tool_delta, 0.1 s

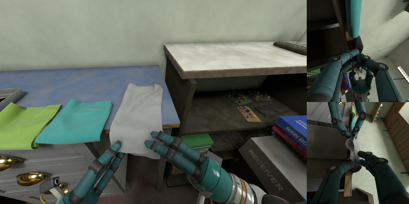R 4 224 127, -84 -15 51, 3 -97 -25, 0, tips 0 -9 147, 12 7 148, -12 9 148. L -84 239 120, 50 -31 81, 4 -92 -38, 0, tips 0 6 146, 12 -5 148, -12 -5 147. Base. Head -6 40. Camera 1053, 0 64 77, 100 0 0

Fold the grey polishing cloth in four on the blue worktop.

R500502497498500499501t500526486i500479490m500480490 L498511496506500495500t500476486i500519490m500519490 B500500500
